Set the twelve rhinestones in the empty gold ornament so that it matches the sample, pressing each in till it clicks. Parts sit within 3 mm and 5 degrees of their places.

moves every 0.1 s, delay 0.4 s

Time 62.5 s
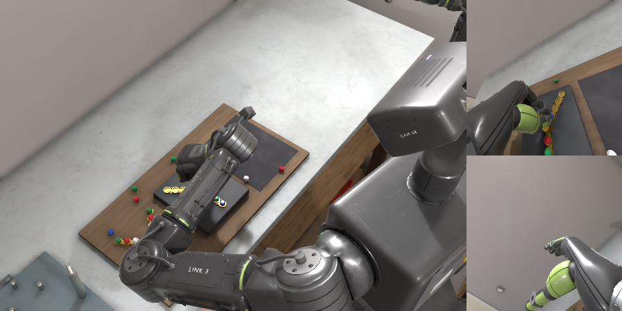C551 R570650480408493461461493592096t515488623i521606624m504606625r487607622l472604602e625732476 L485757443501600503592500460000t515461625i517448626m506457574r490460566l479461560e468723366

Lt500495499m500500497r500500497l501500497
Lm500500497r500499498
L499500500i501504499r500499498l500499498
L499502499
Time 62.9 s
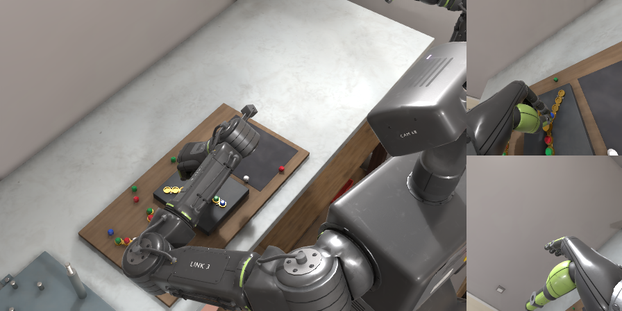C551 R570650480408493461461493592096t515488623i521606624m504606625r487607622l472604602e625732476 L486757443500600500592500460000t515460624i517449625m506456572r490460564l478461558e469723368

L499503499
L499506499t501495498i501503499
L500511499t500496498
L500513498t501492497i501507497m500500499r500499499
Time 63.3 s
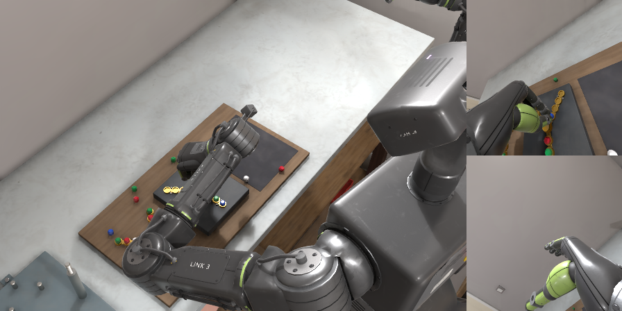C551 R570650480408493461461493592096t515488623i521606624m504606625r487607622l472604602e625732476 L485757443500600500592500460000t515461625i517450625m506456568r490459561l479460555e469723368

Lm500499498r500499498l500500499
Ll500499498
Lt501490498i501506498m500499498r500499498
L501511497
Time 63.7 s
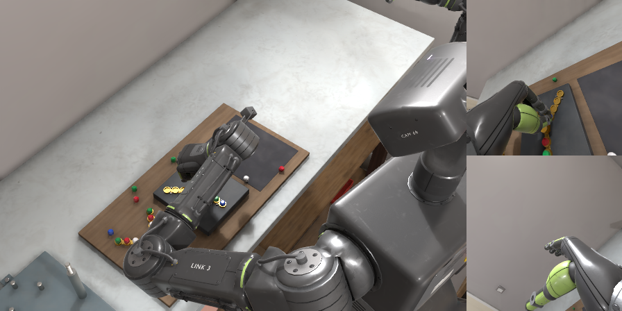C551 R571650480408493461461493592096t515488623i521606624m504606625r487607622l472604602e625732476 L485759443499600501592501460000t515462624i518451625m506456568r490459561l479460555e469724367

L501507497
L501499497
L500495498
L499496499t501489497i501508497m501500499r499500499l500500499
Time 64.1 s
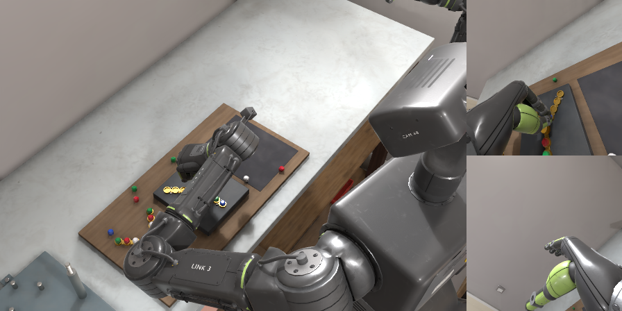C551 R571650480408493461461493592096t515488623i521606624m504606625r487607622l472604602e625732476 L485759443499600502592501460000t515462625i518452625m506455566r490458559l478459553e469724367

L500498499t500495499i499500500
L500501498i499501500m500501503r500501502l501501502
L500506498t501492498i500505498m500501504r500501504l501501503
L500512498t501491497i501508497m500501503r500501502
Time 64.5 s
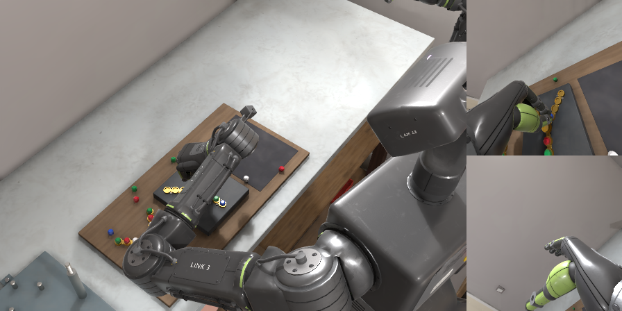C551 R570650480408493461461493592096t515488623i521606624m504606625r487607622l472604602e625732476 L485758443500600500592500460000t515461625i518451625m506455565r490458558l478459553e469724368

L500515498m500500499l500499500
Li502510497r500499498l500499498
L499513497498500500500m500500497r500499498
Lt502491497m500499498r500499498
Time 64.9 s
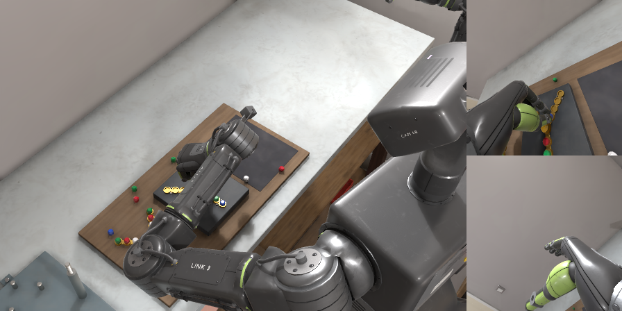C551 R571650480408493461461493592096t515488623i521606624m504606625r487607622l472604602e625732476 L485758443500600501592501460000t514460625i517449626m506456568r490459560l479460555e469724367

hold
L499507497e499499499
L499496497e497494501
L507489498502499498500t501492497i500507497
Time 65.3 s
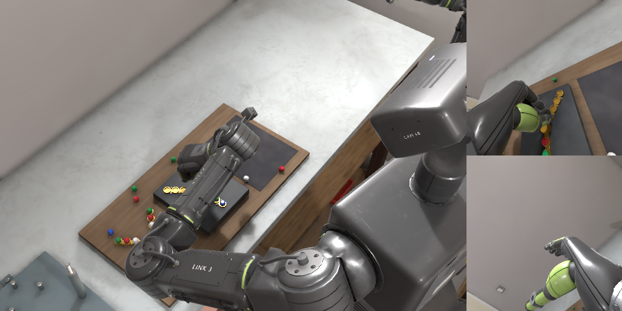C551 R571650479408493461461493592096t515488623i521606624m504606625r487607622l472604602e625732476 L485759443499600502592502460000t514460625i517450625m507456566r490458559l479459553e470725367

L521486500508497497500t501500499i499499499m500501504r500500502l501501502
L535490500512496496500t501508500i498489501m500500506r500502506l500501503
L544495501515494495500t501511500i498486500m500500506r500501505l501502506
L546501502516493495500m500500506r500500502l500501504
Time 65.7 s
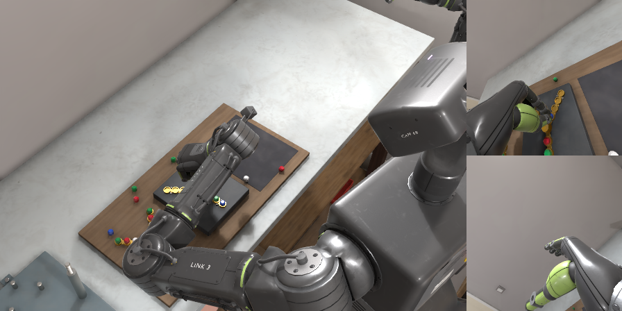C551 R570650480408493461461493592096t515488623i521606624m504606625r487607622l472604602e625732476 L485757443500600501592501460000t514460625i518450625m507455565r490458558l479459553e469723368

L545507502516494495500m500501504r500500502l500501503
L536512502515494495500m500500502r500500502e518520501
L522515502514495495500m500500501r500501503l500500501
L510512500510496496500
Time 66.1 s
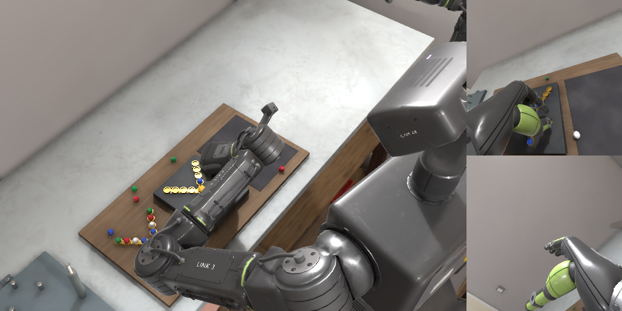C551 R570650480408493461461493592096t515488623i521606624m504606625r487607622l472604602e625732476 L502754445506598520594501467005t515468624i515439625m507456571r490459563l479461557e473728370

L503506498505498498500
hold
hold
hold
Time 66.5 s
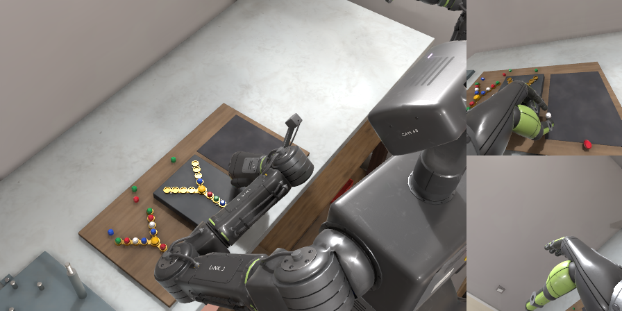C551 R570650480408493461461493592096t515488623i521606624m504606625r487607622l472604602e625732476 L515759447510590542597500475010t515471624i515436625m507456574r490460566l478461559e481737371

L497502501
L493504502
L492506501
L494508500
L496508500
